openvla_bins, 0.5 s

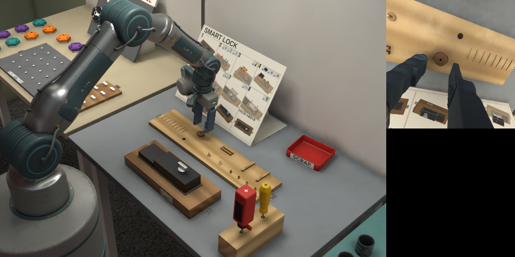R 19 -25 1834, -8 74 67, -66 -54 52, 42. Camera 1158, -1 -80 -61

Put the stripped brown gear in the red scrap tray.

129 144 139 128 128 128 118
